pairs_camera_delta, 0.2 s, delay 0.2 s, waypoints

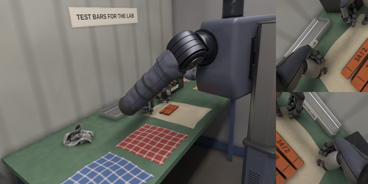R 190 66 1400, 9 95 31, -94 -2 34, 16, tips 15 32 124, 21 62 125, 4 64 125, -12 66 121, -28 68 109. L 73 123 1261, 8 95 31, 54 22 -81, 17, tips 15 -31 124, 21 -62 126, 4 -65 126, -13 -65 122, -28 -67 109. Base. Camera 530, -9 -95 -31

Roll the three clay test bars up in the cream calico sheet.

R: position x=+8 y=+2 z=-2 rotation rx=-0.2 ry=+0.1 rz=-0.2 grip=-12 thumb thumb_x=+0 thumb_y=+5 thumb_z=+0 index index_x=+0 index_y=-8 index_z=+0 middle middle_x=+0 middle_y=-8 middle_z=+0 ring ring_x=+0 ring_y=-7 ring_z=+0 little little_x=+0 little_y=-10 little_z=+0 | L: position x=+4 y=+3 z=-5 rotation rx=-0.2 ry=+0.0 rz=-0.1 grip=-14 thumb thumb_x=+0 thumb_y=-6 thumb_z=+0 index index_x=+0 index_y=+9 index_z=+0 middle middle_x=+0 middle_y=+8 middle_z=+0 ring ring_x=+0 ring_y=+8 ring_z=+0 little little_x=+0 little_y=+10 little_z=+0 | base forward=+0 left=+0 turn_left=+0.0
